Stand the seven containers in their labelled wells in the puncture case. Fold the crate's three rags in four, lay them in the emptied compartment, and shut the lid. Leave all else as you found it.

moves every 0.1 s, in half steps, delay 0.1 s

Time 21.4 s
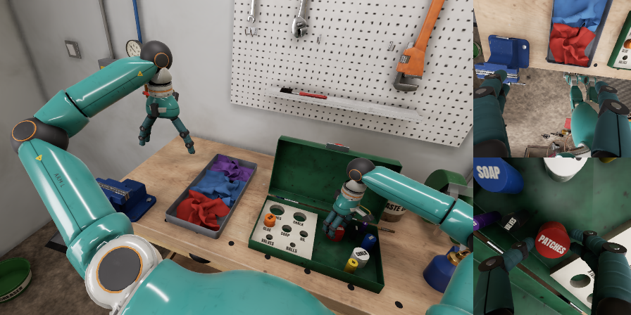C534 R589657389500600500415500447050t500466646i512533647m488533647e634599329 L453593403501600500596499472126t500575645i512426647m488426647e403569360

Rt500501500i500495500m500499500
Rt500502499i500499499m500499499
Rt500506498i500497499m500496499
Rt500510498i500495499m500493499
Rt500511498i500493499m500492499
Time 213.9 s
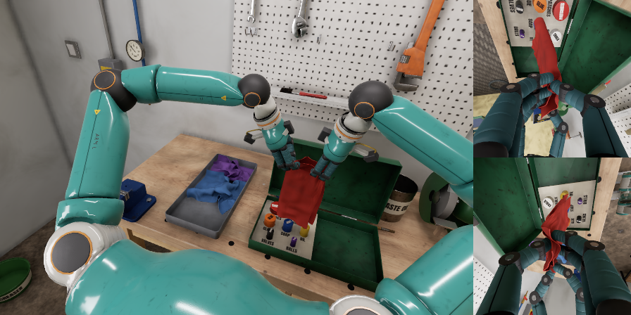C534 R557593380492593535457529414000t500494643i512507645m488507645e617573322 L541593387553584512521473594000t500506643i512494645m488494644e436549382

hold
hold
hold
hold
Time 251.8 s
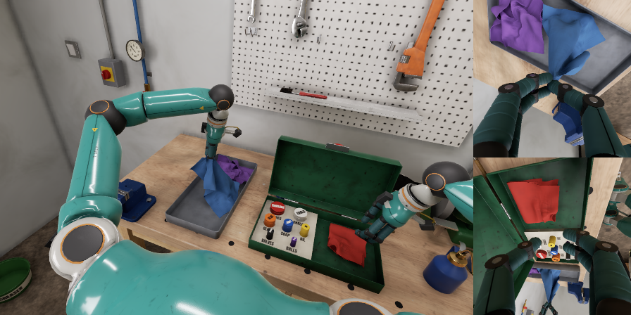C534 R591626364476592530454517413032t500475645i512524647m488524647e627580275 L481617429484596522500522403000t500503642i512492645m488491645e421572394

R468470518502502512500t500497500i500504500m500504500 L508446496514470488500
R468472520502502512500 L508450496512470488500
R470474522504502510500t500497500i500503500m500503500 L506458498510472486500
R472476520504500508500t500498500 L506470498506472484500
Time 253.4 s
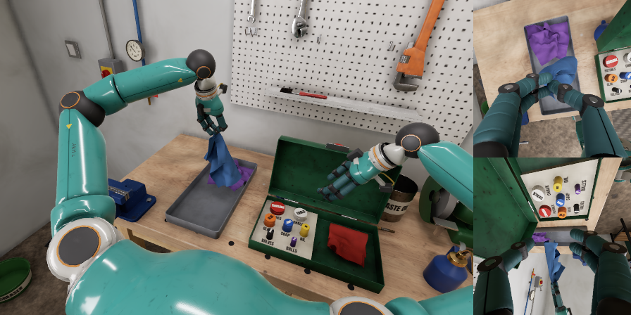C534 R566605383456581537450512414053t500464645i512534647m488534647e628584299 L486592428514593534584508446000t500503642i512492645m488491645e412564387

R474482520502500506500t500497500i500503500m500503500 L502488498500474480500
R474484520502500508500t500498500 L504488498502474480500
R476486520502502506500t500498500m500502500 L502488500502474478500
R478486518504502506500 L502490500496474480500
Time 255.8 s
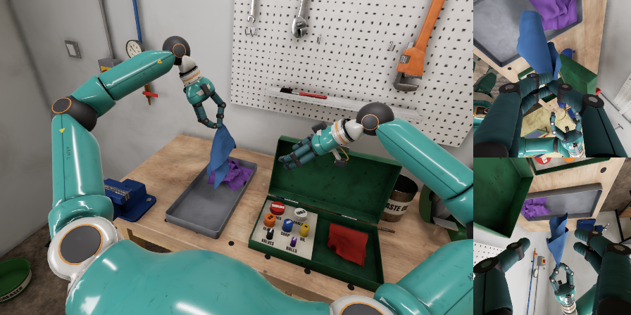C534 R542595401442569543447508415066t500458645i512541647m488541647e621585323 L488585427550587502563462568000t500503642i512493645m488492645e406567386

R484494510t500499500i500501500m500501500 L500500500478476486500
R484496512502500502500i500501500m500501500 L500500500480476486500
R484496512502500504500t500499500i500501500 L500500500480478488500
R486494510i500501500m500501500 L500498500482480488500
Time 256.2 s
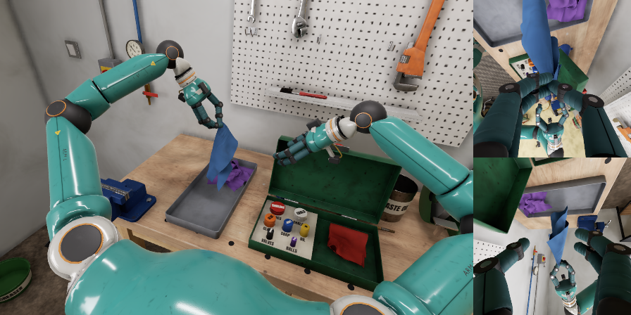C534 R538593403440567544447508415068t500457645i512542647m488542647e619585326 L488585427559581498546469583000t500503642i512493645m488492645e403569386

R488496508500500502500 L500498500484480490500
R490496508500500502500 L500500498486484492500
R492496506502500502500 L500502500488488492500
R494498504 L500500500492492494500
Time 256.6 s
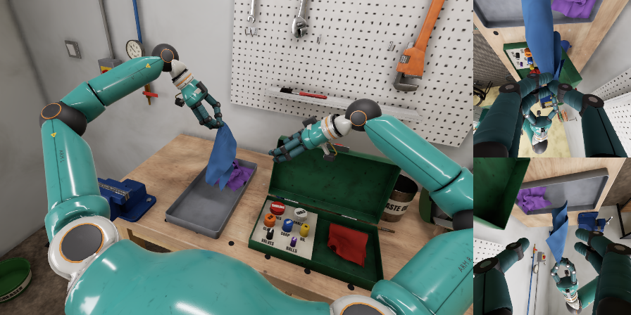C534 R536592405439566544447507416068t500457645i512542647m488542647e618585328 L489585427564576497532477592000t500503642i512493645m488492645e400571385

R496500502 L500498500496496498500
L500500500498498498500
hold
L500500500
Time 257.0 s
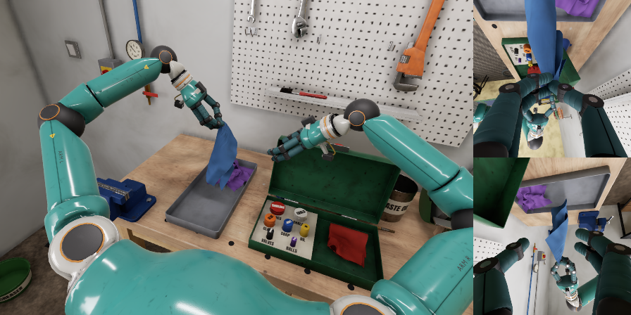C534 R535592406439566544447508416069t500457645i512542647m488542647e617585329 L489585427566575496528479594000t500503642i512493645m488492645e399571384

hold
hold
hold
hold
hold
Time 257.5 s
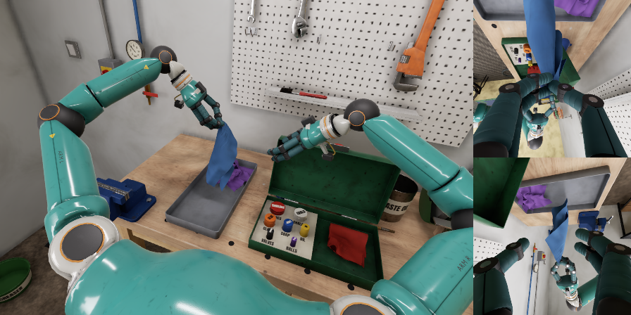C534 R535592406439566544447508416069t500457645i512542647m488542647e617585329 L489585427567575496528479594000t500503642i512493645m488492645e399572384

hold
hold
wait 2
L500500498500502502500
R500500498500498502500 L500500496500506502500
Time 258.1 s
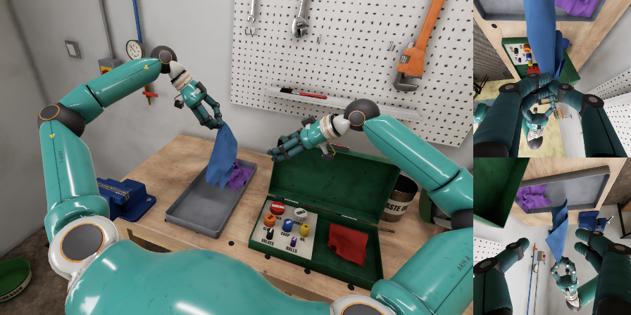C534 R535592406439566544447508416069t500457645i512542647m488542647e617585329 L489585427566575496529479594000t500503642i512493645m488492645e399571384

R500500496500496502500 L502500494502508500500
R502500496500496500500 L502502492502512500500
R502500496500494500500t500501500i500499500m500499500 L502502490500514502500
R502502494500492500500 L502502488500518502500
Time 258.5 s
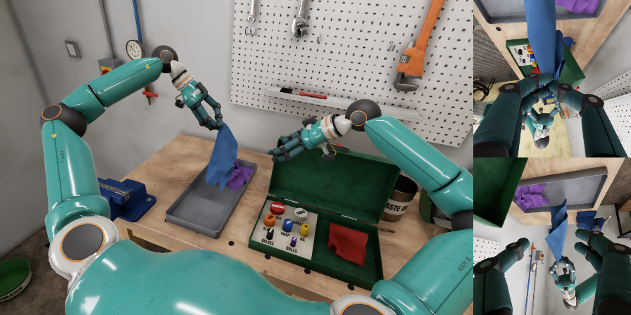C534 R535592405437565543449508414069t500457645i512542647m488542647e618585329 L489585425565575492536479591000t500503642i512493645m488492645e400572385

R502502494500492500500 L504504486502520502500e510498504
R502500492502492500500t500505500i500497500m500497500 L502504484502522502500e510498504
R502500490502492500500t500501500i500499500m500499500 L502502482502524502500e514496506
R502500492500490500500t500506500i500495500m500495500 L504502482502524502500e514502508
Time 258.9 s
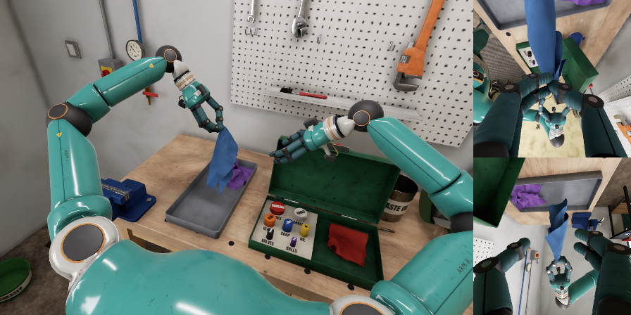C534 R536592403435565539455508411064t500459645i512541647m488541647e618587329 L489586422562576483550478584000t500503642i512493645m488492645e402572386

R502502494500490500500t500501500i500499500m500499500 L504504484502524502500e516504510
R502502492500490500500t500499500 L504504484502524502500
R502502492500490500500t500499500i500499500m500499500 L504502482502524502500
R500500492500490502500i500499500m500499500 L504502482502524502500
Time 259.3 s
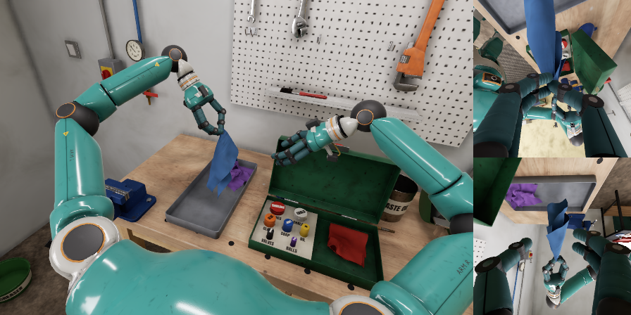C534 R536593401432565534462508408061t500460645i512539647m488539647e618588329 L490586417557578473565477573000t500503642i512493645m488492645e406572388

R500500492500490500500 L504504484502524502500
R502502492500490500500t500501500 L504504482502524502500
R502502492502492500500 L502504482502524502500
R502500490502492500500t500505500i500496500m500496500 L504504482502524504500
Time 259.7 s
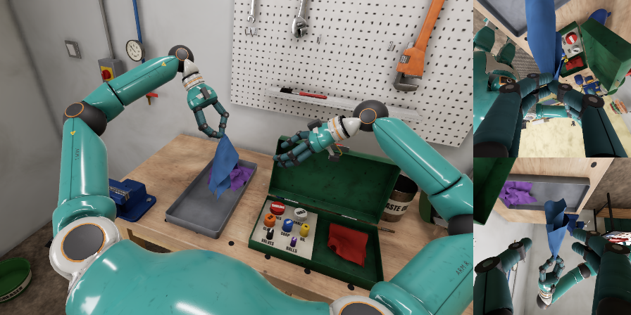C534 R536593400429564529469509405060t500461645i512538647m488538647e619590329 L490587413550579465577477559000t500503642i512493645m488492645e409572390

R502500490500490500500t500502500i500498500m500498500 L504502482502524504500
R502502492500490500500t500506499i500495499m500495499 L504502482502526502500
R500502494500490502500t500501500i500499500m500499500e500500500 L504504482500524502500
R502500492500490502500t500499500 L504504482500524502500
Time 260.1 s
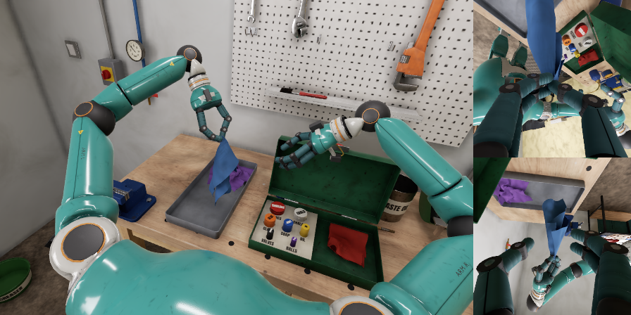C534 R537593397427564525476509403052t500465645i512535646m488535646e619591329 L491588409541581457588478543000t500503642i512493645m488492645e414572392

R502500492502490500500t500499500 L504502482502524502500
R502502492500490500500 L504504482502524502500
R502502492500490500500i500499500 L504504482502524502500
R502500492500492500500t500504500i500497500m500497500 L504502484502524502500
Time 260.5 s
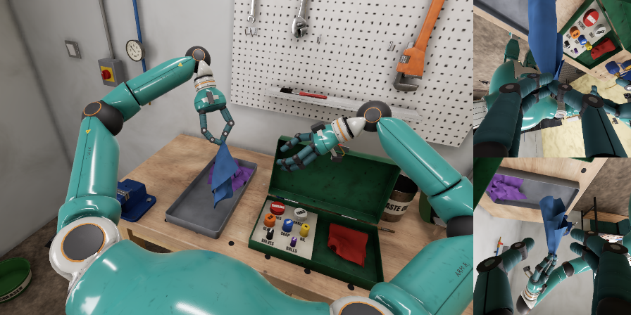C534 R537593396425563520482510402054t500464645i512535647m488535647e619591329 L491589406533581452594479528000t500503642i512493645m488492645e419572393

R500500494500492500500t500500501i500499500m500499500 L504502484502522502500
R500500494502492500500t500505499i500496499m500496499 L502502486502518502500
R502502494502494500500t500499500i500499500m500499500 L502502488502514502500
R502500496500496500500 L502500492500512500500
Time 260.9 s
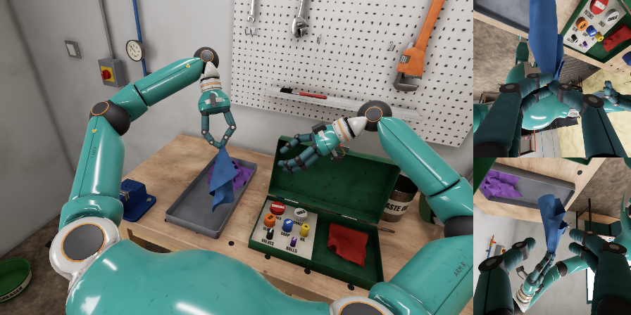C534 R537593394424563515489511401048t500467645i512532646m488533646e618592330 L492589402522583449597480511000t500503642i512493645m488492645e423572394

R500500498 L502502492500510500500
R500500498500498500500t500499500 L502502494500506502500
R500500498500498500500
L500500500500502500500
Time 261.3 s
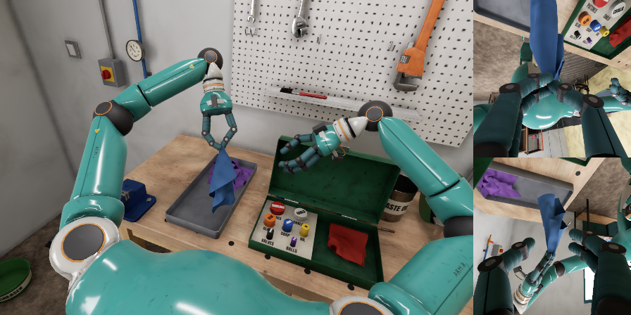C534 R537593393424563514491510401050t500466645i512533647m488533647e619593330 L492590400518583447598481504000t500503642i512493645m488492645e425573395

hold
hold
hold
hold
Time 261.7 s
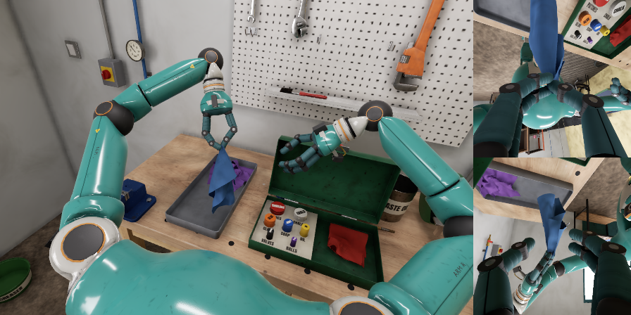C534 R537593393424563513491510401050t500466645i512533647m488533647e618593330 L492590400518583447598481504000t500503642i512494645m488492645e425573395

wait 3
B501502500
B502505500
B504510500
B507515500
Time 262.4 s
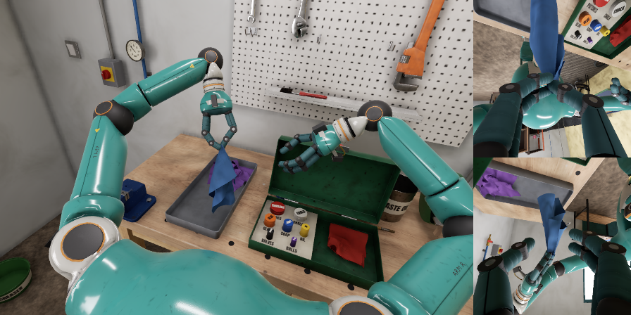C534 R537593394424563513491510401050t500466645i512533647m488533647e618593331 L492589401518583447598481504000t500503642i512494645m488492645e424573396

B509519500
B510523500
B512527499
B513530499
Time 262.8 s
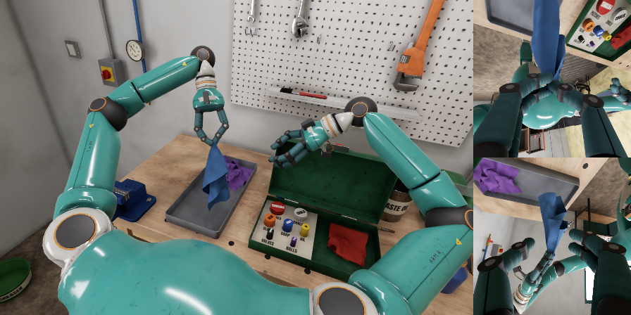C534 R530593400424563513491510401050t500466645i512533647m488533647e611593337 L485590407518583447598481504000t500503642i512494645m488492645e417573401

B514533500
B515534500
B516535500
B516536500
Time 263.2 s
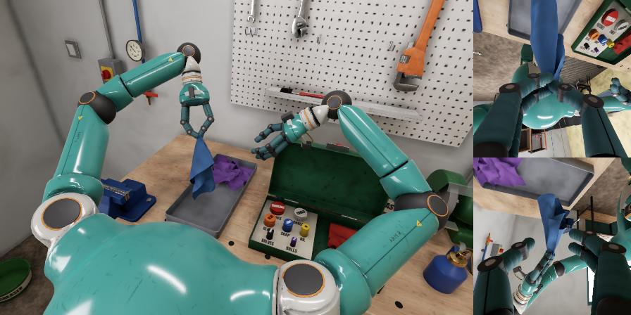C534 R520593408424563514491510401050t500466645i512533647m488533647e599593346 L475590415518583447598481504000t500503642i512494645m488492645e406573411

B516536500
B516536499
B515535499
B514533500
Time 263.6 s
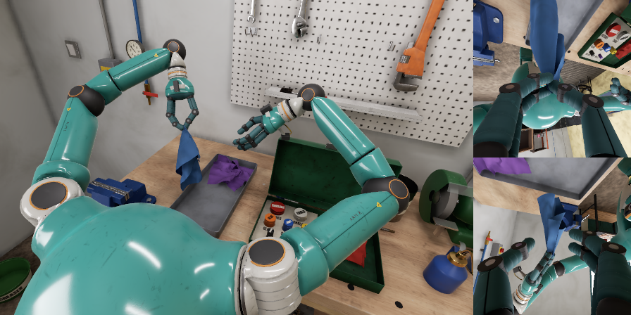C534 R505593421424563514491510401050t500466645i512533647m488533647e586593358 L460590428518583447598481504000t500503642i512494645m488492645e392573423

B514531500
B512527500
B511524500
B509520500
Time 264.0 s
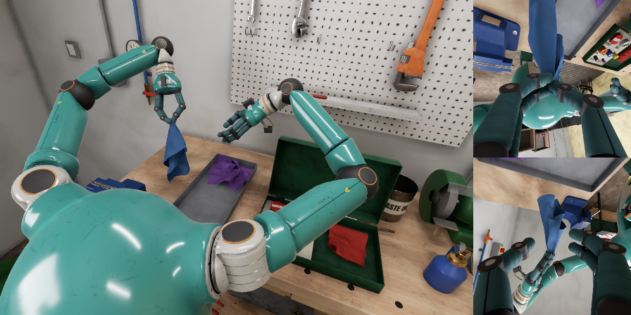C534 R493593431424563514491510401050t500466645i512533647m488533647e575593368 L448590438518583447598481503000t500503642i512494645m488492645e381573433

B507516499
B505512499
B503507500
hold
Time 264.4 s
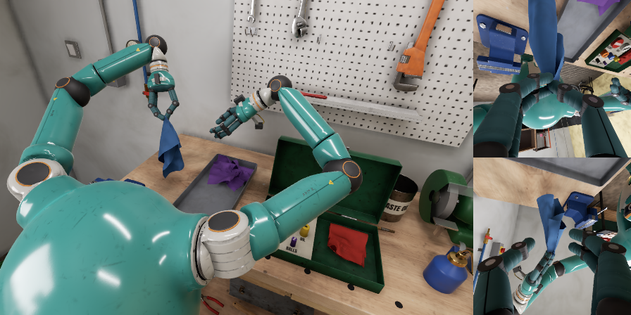C534 R487593436424563514491510401050t500466645i512533647m488533647e568593373 L442590444518583447598481503000t500503642i512494645m488492645e375573438

hold
hold
hold
hold
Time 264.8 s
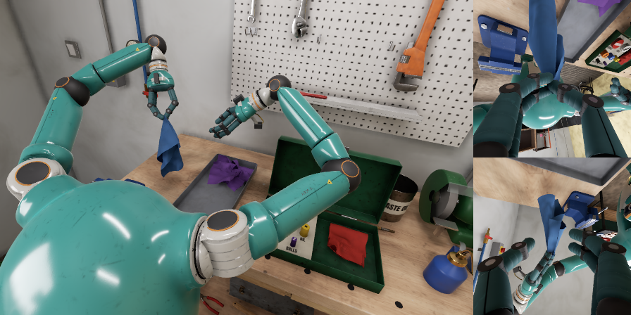C534 R487593436424563514491510401050t500466645i512533647m488533647e568593373 L442589444518583447598481503000t500503642i512494645m488492645e375573439

hold
hold
hold
hold
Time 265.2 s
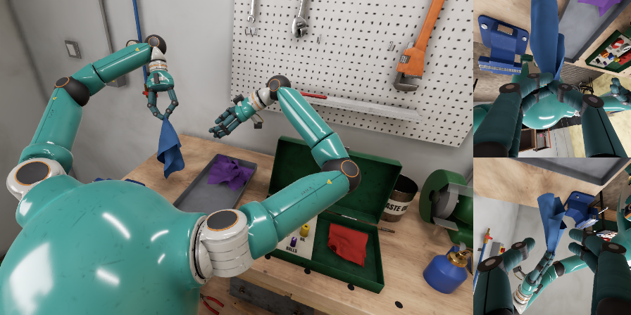C534 R487593436424563514491510401050t500466645i512533647m488533647e568593373 L442590444518583447598481503000t500503642i512494645m488492645e374573439

hold
hold
hold
hold
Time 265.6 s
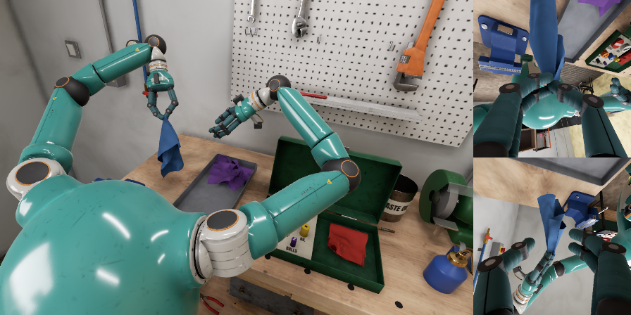C534 R487593437424563514491510401050t500466645i512533647m488533647e568593373 L442590444518583447598481503000t500503642i512494645m488492645e374573439

hold
hold
hold
hold
